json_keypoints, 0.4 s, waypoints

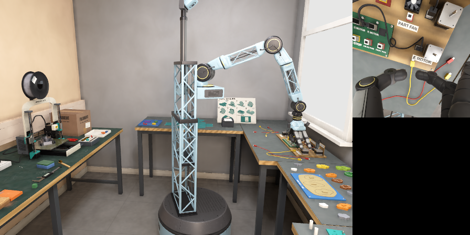R 668 -288 76, 4 3 -100, -8 -100 -3, 18, tips 0 -22 158, 30 125 157, 0 20 160, -30 125 157. Base. Camera -506 -1774 635, 19 96 -21, 98 -19 0
{"arm": {"points": [663.3, -291.8, 195.6, 669.8, -269.0, 76.4, 667.0, -307.0, 75.1], "thumb": [0.0, -21.7, 157.7], "index": [30.3, 124.8, 156.9], "middle": [0.0, 19.7, 159.8], "ring": [-30.3, 125.2, 156.6]}, "base": [0.0, 0.0, 0.000]}

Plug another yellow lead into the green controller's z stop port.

{"arm": {"points": [668.6, -289.9, 135.7, 670.7, -271.2, 15.6, 665.0, -309.2, 15.8], "thumb": [0.0, -22.0, 157.7], "index": [30.3, 124.7, 157.0], "middle": [0.0, 19.8, 159.7], "ring": [-30.3, 125.1, 156.6]}, "base": [0.1, 0.0, 0.000]}
